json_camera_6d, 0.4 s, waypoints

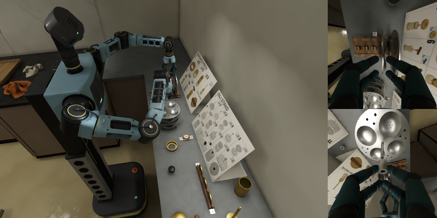R 19 -93 1123, 15 32 94, -98 -11 19, 13, tips 19 -14 130, 19 16 131, -19 6 128, -19 -6 128. L 41 -275 1342, 4 72 69, 99 -13 7, 14, tips 19 15 131, 19 -15 131, -19 -16 131, -19 16 131. Base. Camera 945, -5 -72 -69
{"right": {"position": [0.019, -0.093, 1.123], "rotation": [-0.164, 0.942, -0.292, -0.976, -0.110, 0.190], "gripper": 0.013, "thumb": [0.019, -0.014, 0.130], "index": [0.019, 0.016, 0.131], "middle": [-0.019, 0.006, 0.128], "ring": [-0.019, -0.006, 0.128]}, "left": {"position": [0.041, -0.275, 1.342], "rotation": [-0.145, -0.682, 0.717, 0.989, -0.131, 0.074], "gripper": 0.014, "thumb": [0.019, 0.015, 0.131], "index": [0.019, -0.015, 0.131], "middle": [-0.019, -0.016, 0.131], "ring": [-0.019, 0.016, 0.131]}, "base": [0.000, 0.000, 0.000]}

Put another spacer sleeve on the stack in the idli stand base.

{"right": {"position": [0.019, -0.092, 1.122], "rotation": [-0.164, 0.942, -0.292, -0.975, -0.111, 0.190], "gripper": 0.000, "thumb": [0.019, -0.004, 0.127], "index": [0.019, 0.000, 0.124], "middle": [-0.019, -0.001, 0.124], "ring": [-0.019, 0.000, 0.124]}, "left": {"position": [0.043, -0.274, 1.341], "rotation": [-0.145, -0.682, 0.717, 0.989, -0.131, 0.075], "gripper": 0.014, "thumb": [0.019, 0.015, 0.131], "index": [0.019, -0.015, 0.131], "middle": [-0.019, -0.017, 0.131], "ring": [-0.019, 0.016, 0.131]}, "base": [0.000, 0.000, 0.000]}
